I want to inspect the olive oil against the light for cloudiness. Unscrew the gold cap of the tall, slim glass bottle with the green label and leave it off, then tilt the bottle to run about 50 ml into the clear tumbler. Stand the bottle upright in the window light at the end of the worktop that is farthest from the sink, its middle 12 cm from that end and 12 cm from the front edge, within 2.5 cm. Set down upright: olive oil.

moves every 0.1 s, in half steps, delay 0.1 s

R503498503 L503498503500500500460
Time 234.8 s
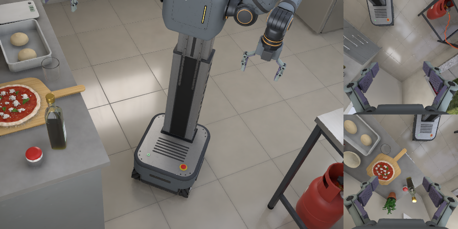C549 R418719560500600500594500466106e445672636 L602724492500600500594500466106e639657564

R503502503500498500500 L503498503499502501460
R504508501497494500500 L504500501497504503460
R506520500494486500500 L504502499494512506461
R510532496489478500500 L507502496490518510500
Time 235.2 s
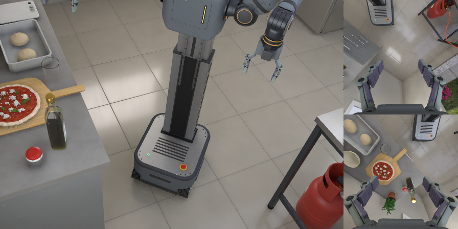C549 R418720560500600500595500468106e444673636 L602724492499600499594501465081e640657564

R517544489486470500500 L506504494486526514500
R522552479482462501500 L503506492481532515500
R529556469479458504500 L499506490479536518500
R530556459477458505500 L493506487477538517500
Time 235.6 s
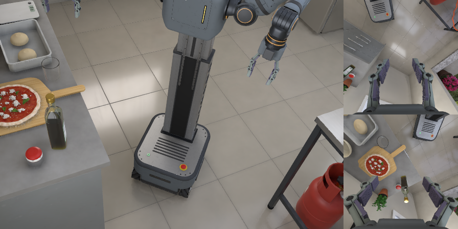C549 R421727557501600491599498485106e439682640 L602725491491599492587504451060e649663565

R533554451476458507500 L485506487476538518500
R533552445474458508500 L480506486477538517500
R536554443474458508500e459642473 L475506486477538517500
R538552438473458510500e468624467 L472506485477538517500
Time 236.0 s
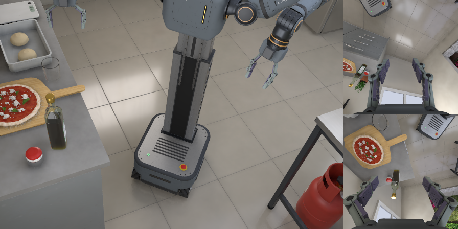C549 R426736549501598478599501510106e431698640 L600727488478596482574505433060e660675564

R539554434473458510500e475618460 L469506485474538517500
R538556433474460511500e489574474 L466506485474538517500
R539560434476460512500e493596465 L468506487474538517500
R539560437477460514500e504622449 L466506485476536515500
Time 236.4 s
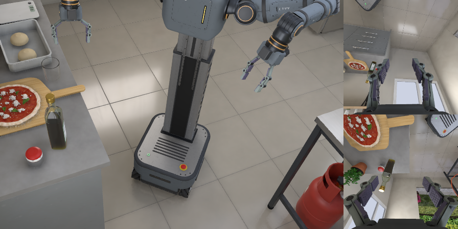C549 R432746538503593465594510533106e427718635 L594728485465590475557500418060e667690560

R541562436479458515500e514658431 L463508485476536515500e511626448
R539562434481460518500 L459508484476536515500e501602452
R538564433483460522500 L454508484476538515500e496582462
R538564433484462527500 L452508482474538514500e492576466
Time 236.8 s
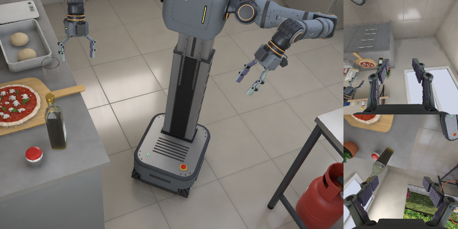C549 R438756527504589455582523552106e428740626 L588729482451583472539492408060e670709552

R538560433488464531500 L452508482473536512500e477610450
R536554431491466534500 L451508481472536514500e454642433
R534548426497470537500 L448510478472536511500e436650428
R531542423501474535500 L445512475472538511500e423636432
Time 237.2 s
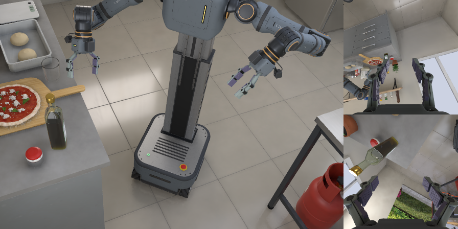C549 R444766515500586449564539566106e441765610 L580730479439575472519480404060e667725545

R529536424507480535500 L440510475472536508500e410622437
R526532427512484536500 L437510475470536507500
R521530432519486537500 L432508476467536504500
R516530437525488537500 L430508476469536502500
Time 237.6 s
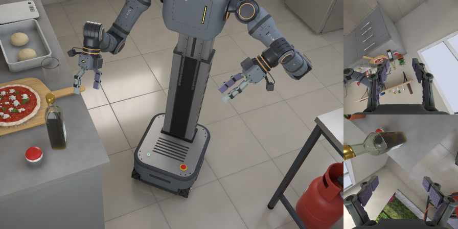C549 R448773501489587451547548574106e465779589 L570733474430567475500465406060e653746534

R512530441529490539500 L424506476469536500500
R506528446532492539500 L418504473469536497500
R502526453535492539500 L413498473468536495500
R496524459535494539500 L408494475469534494500
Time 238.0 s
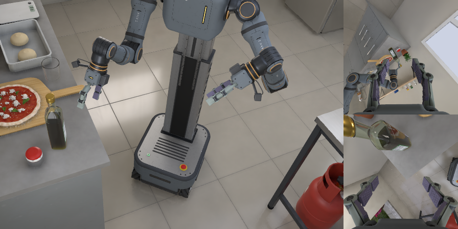C549 R450778491474590465533543584106e485777573 L558734469425563479481449416060e632759526

R492522466535496539500 L407490476469534491500
R488522470535498539500 L403488477470534490500
R486520474535498536500 L401484479470536487500
R482522476533500537500 L398484479472536485500
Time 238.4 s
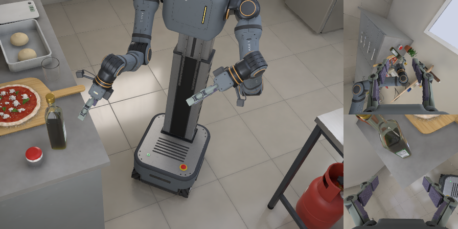C549 R450782484456588482523530593106e495771564 L542733464424563483462437432060e608762520

R478522480533502537500 L400482480472534483500
R476522484532502539500 L401482482473534481500
R472520488531502540500 L405484486472534480500
R470520493531502540500 L410486487473532478500
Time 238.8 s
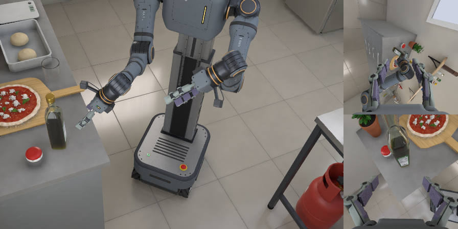C549 R447785480438579499518516597106e498765558 L526731460428568489444433452060e586755517

R469518497528502540500 L418488490473530478500
R470516501525502537500 L428490495475526480500
R475512502518500530500 L443494499480522483500
R482506504512500521500 L462496501486516488500
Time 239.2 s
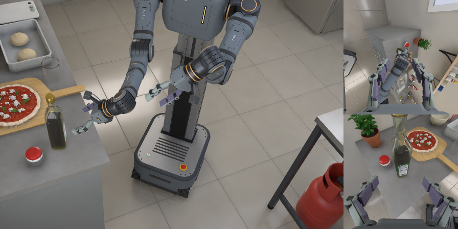C549 R442788479423563511517504598106e498759554 L512729458435576492429435473060e572745517

R489502505507500513500 L480496503490508493500
R496500504504500507500 L493496501494504497500
hold
hold
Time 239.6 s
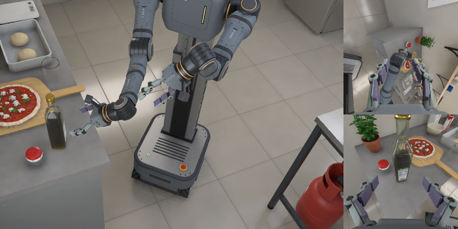C549 R440789479418556514517500599106e497756552 L508729459438578491424438480060e567741518

hold
hold
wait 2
R501496507
R501494510 L503496506
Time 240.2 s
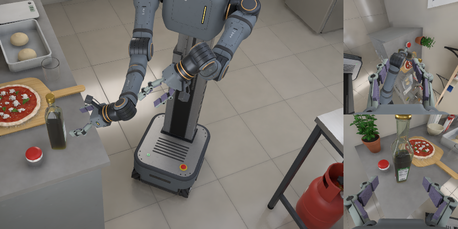C549 R440789479418556514517500599106e497756552 L508729458438578491424438481060e567740518

hold
hold
hold
hold
R498504507500498503500
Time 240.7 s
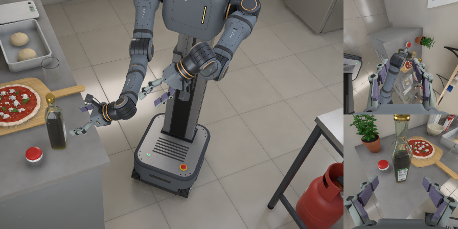C549 R440789479418556514517500599106e497757553 L508729459438578491424437480060e567741518

R493510510500496506500
R481524515501490513500
R470536518501486521500
R457546522502482528500
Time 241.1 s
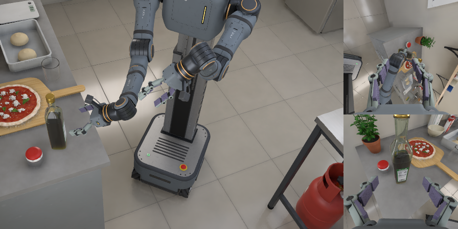C549 R439791480416554512515501599106e498759554 L508729459438578491424437480060e567741518

R447550520501480533500
R438548516501478535500
R435542513501478535500
R433534509501478535500
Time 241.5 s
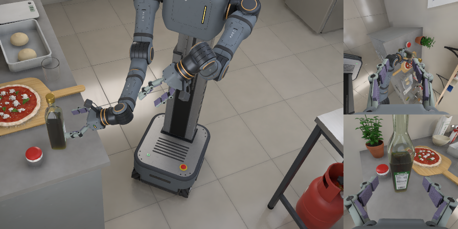C549 R431799483408539504504501600106e497768561 L508729459438578491424437480060e567740518

R441524505501480530500
R453516504501484524500
R469506502500490517500
R483502503500494508500 L503498503
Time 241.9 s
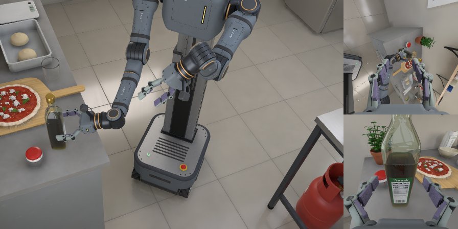C549 R420804483403521494493500600106e493772565 L508729459438578491424438480060e567740518

R494498503
hold
R501498504500500500460
R501496504500500500460
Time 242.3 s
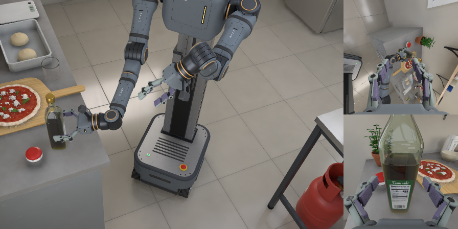C549 R418805483402518491491500600106e492772565 L508729459438578491424438480060e567741518

R501496504500500500460
R501496504500500500460
R501498504500500500460
R501496504500500500460
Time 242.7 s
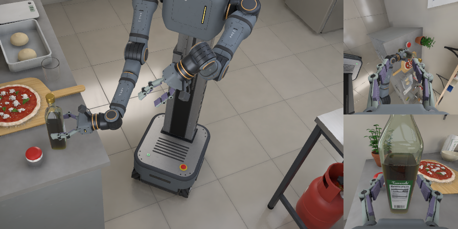C549 R418805483402518491491499600075e492772565 L508729459438578491424438480060e567741518

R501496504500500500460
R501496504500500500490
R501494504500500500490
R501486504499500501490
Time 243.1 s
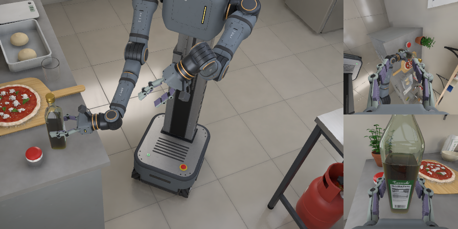C549 R418805483402518491491499600061e492772565 L508729458438578491424438480060e567741518

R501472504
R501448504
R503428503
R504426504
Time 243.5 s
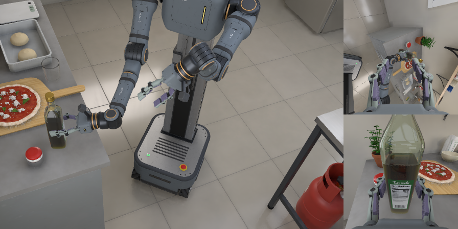C549 R418802483402518491491499600062e493774567 L507729458438578491424438480060e567741518

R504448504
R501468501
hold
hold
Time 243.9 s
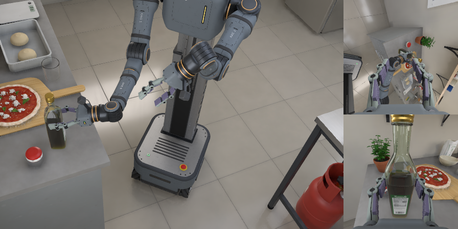C549 R418792483402517491491500600062e494775568 L508729459438578491424437480060e567741518

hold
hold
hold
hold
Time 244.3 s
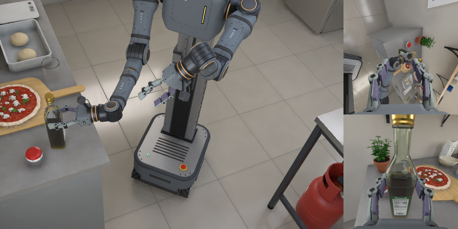C549 R418792483402517491491500600063e494775568 L508729459438578491424438480060e567741518

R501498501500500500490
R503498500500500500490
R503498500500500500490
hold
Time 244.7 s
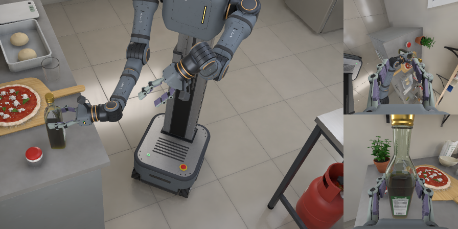C549 R418792483402517491491500600061e494775568 L508729459438578491424438480060e567741518

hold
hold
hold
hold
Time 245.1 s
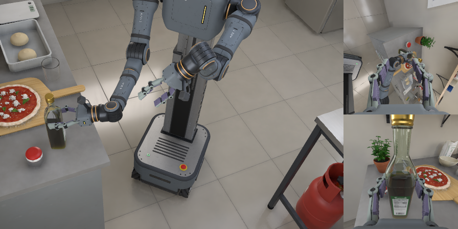C549 R418792483402517491491499600061e494774567 L508729459438578491424438480060e567740518

hold
R501498501499500499519
hold
hold
hold
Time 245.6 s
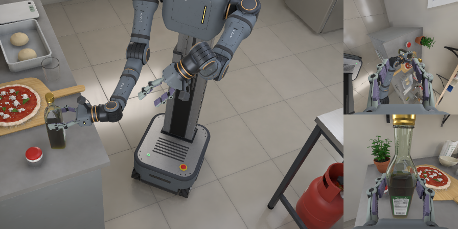C549 R418792483402518491491500600069e494774567 L508729459438578491424438480060e567740518

hold
hold
R501504504
R500518503
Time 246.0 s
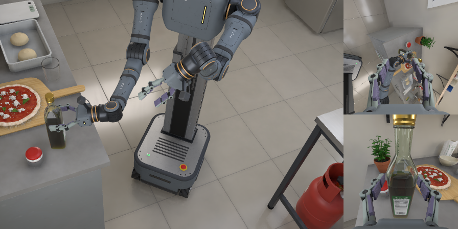C549 R418792483402518491491500600080e494774567 L508729459438578491424437480060e567741518

R500534503
R497550503
R497554503
R499550504
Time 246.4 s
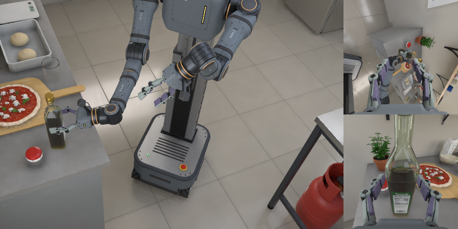C549 R418797483402518491491500600080e493774567 L508729459438578491424438480060e567741518

R499536504
hold
hold
hold
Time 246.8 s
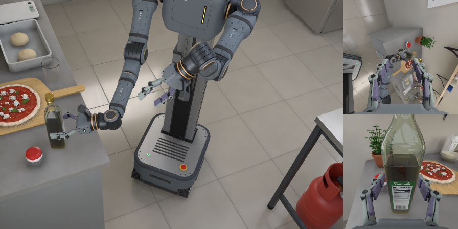C549 R418804483402517491491500600080e491772565 L508729459438578491424438480060e567741518

R501496504499500499460
R501498504499500499460
R501498504500500500460
R501498504500500500460
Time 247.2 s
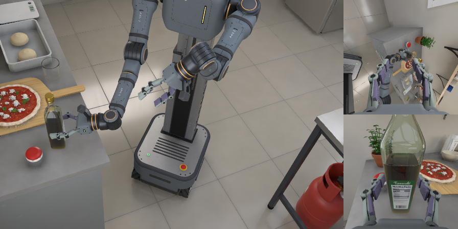C549 R417805483402518491491500600075e491772565 L508729459438578491424438480060e567741518

R503496503500500500460
R503496503500500500490
R503496503500500500490
R503496503500500500490
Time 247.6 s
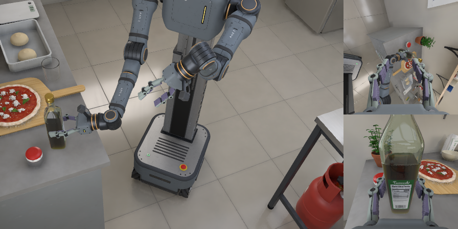C549 R417805483402518491491500600061e491772565 L508729459438578491424438480060e567741518

hold
hold
R501490501
R501478501
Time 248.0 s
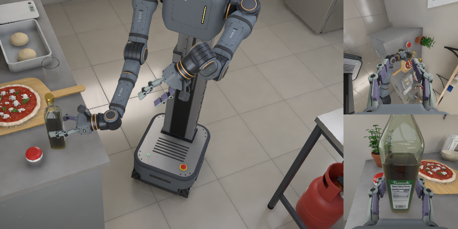C549 R417805483402518491491500600061e491772565 L508729459438578491424438480060e567740518

R501460501
R501436504
R503428506
R504430507
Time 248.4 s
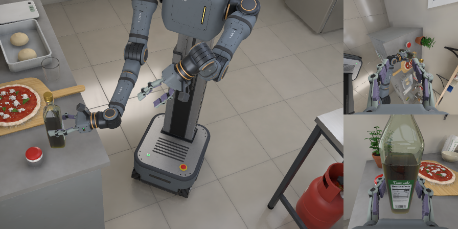C549 R417801482402519491491500600061e492773566 L507729458438578491424438480060e567741518

R504448507
hold
hold
R501492501
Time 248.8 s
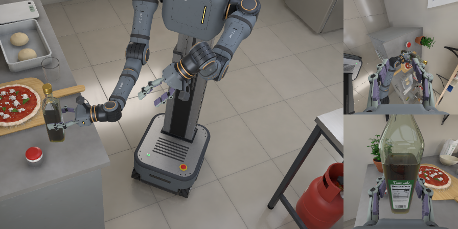C549 R417793483402519491491500600061e493775568 L508729459438578491424438480060e567741518

hold
hold
R507490499500496503500
R511490492501492507500
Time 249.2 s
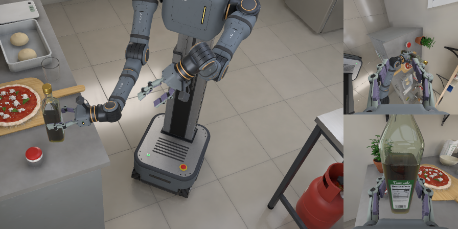C549 R417792483402518491491500600061e493774567 L508729458438578491424438480060e567741518

R520488480501486516500 L499500504499502501500
R527488471503480523500 L493502501497504500500
R536488457505472528500 L482508501493510498500
R542488451508466531500 L472512500487514498500
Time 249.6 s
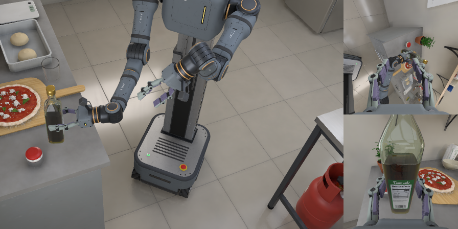C549 R419791480402511485485499599061e495775568 L507729458438578491424437481060e567741518

R545490448508464534500 L459520501484520498500
R546490450508462534500 L450522501480524497500
R546490450508462534500 L448526501477528497500
R547492451509462533500 L445526501476528498500
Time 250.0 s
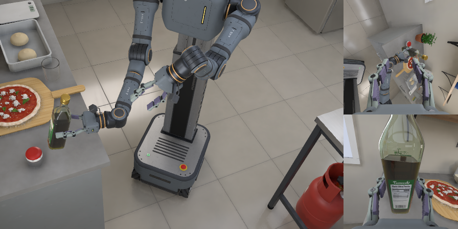C549 R426791471406494466467490594061e496776569 L501732458438578492422438494060e564740519

R547490451509462533500 L446528502476528498500
R549490453511462534500 L446526502476528498500
R550488454511462534500 L446526502476528498500
R549488455509462533500 L446526502476526498500
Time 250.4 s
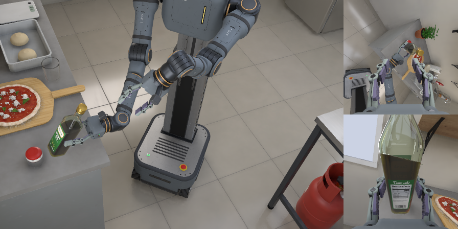C549 R434790462418480447451477584061e496777569 L491737457438578492422440515060e560738521

R544486460509464530500 L452524505479524498500
R539486465510468527500 L460520505482520498500
R531484475507476521500 L472514505486516500500
R523486483504484516500 L483510505490510501500
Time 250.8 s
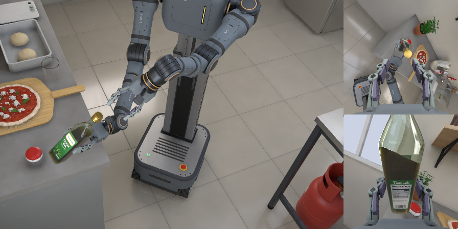C549 R441789454435470430440463571061e494777570 L482742457438578492424444533060e557736523

hold
L500500506497502500500
hold
hold
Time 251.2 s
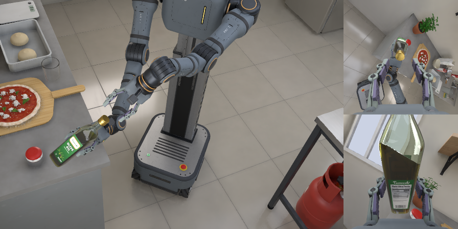C549 R444789452443468425438458566061e493776569 L480744457438578491426445539060e556735523

hold
hold
hold
R504490504
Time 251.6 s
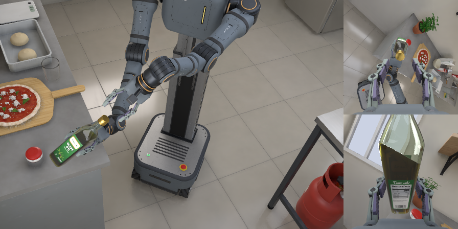C549 R443789452443468425438458566061e493776569 L479744457438578491426445539060e556735523

R504488507 L508496506
R504486507
R504488507
hold
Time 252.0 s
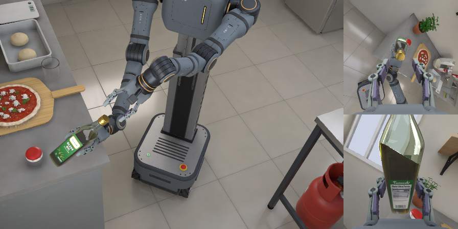C549 R444788452443468425438458566061e494777570 L480743457438578491426445539060e556735523

hold
hold
hold
L501500504
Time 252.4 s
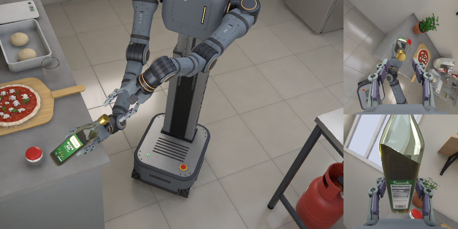C549 R444788452443468425438458566061e494777570 L480744457438578491426445539060e556735523

L497504506
L490512504
L483520503
L477530500
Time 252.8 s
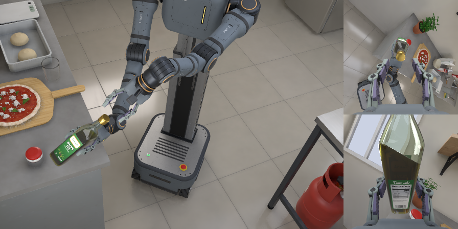C549 R444788452443468425438458566061e494777570 L479745457438578491426445539060e556735524

L472534500499500501500
L473534501
L476530501
L483522503
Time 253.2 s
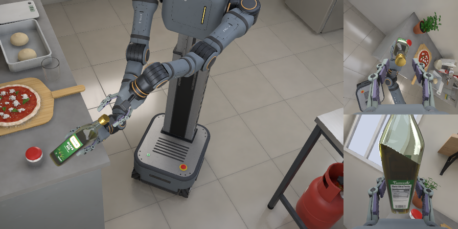C549 R444788452443468425438458566061e494777570 L474750456438578491426445539060e555734524

L490514504
hold
hold
hold
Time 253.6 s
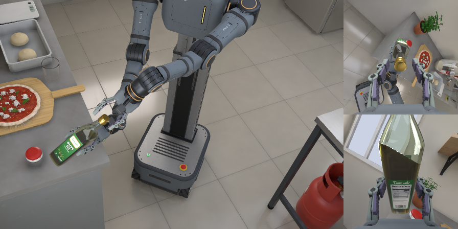C549 R444788452443468425438458566061e494777570 L471754456438578491426445539060e554732524

L506496506499500501460
L506496506500500500460
L506498506500500500460
L506498506500500500460
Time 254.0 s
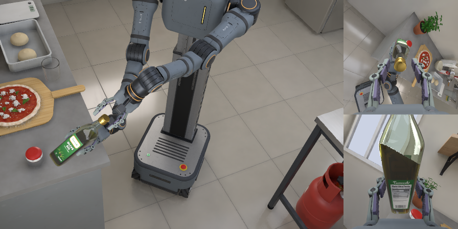C549 R444788452443468425438458566061e494777570 L471754456438578491426445539052e554732524

L506498506500500500460
L506496506499500501466
hold
hold
